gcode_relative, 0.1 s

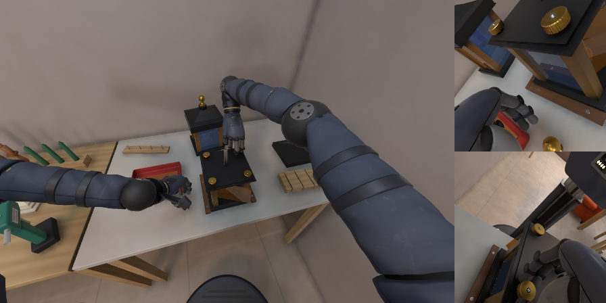R 563 -38 178, 1 0 -100, -99 -11 -1, 16, tips 15 30 124, 25 61 125, 6 62 124, -10 40 60, -21 39 54. L 410 161 78, 0 0 -100, -97 26 0, 40, tips 15 -20 124, 24 -74 126, 6 -74 125, -10 -40 66, -22 -39 59. Base. Head 0 45. Camera 132 1 590, 71 0 -70, 0 -100 0

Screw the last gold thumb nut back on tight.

T1 G91 G1 X0.0 Y-0.4 Z-0.2 A-0.1 B0.0 C-11.0 S2.5
T1 M100 (thumb) -0.5 -6.5 3.0
T1 M100 (index) 0.5 3.1 1.4
T1 M100 (middle) 0.1 2.8 1.4
T1 M100 (ring) 0.0 0.5 -1.3
T1 M100 (little) -0.1 0.8 -1.3
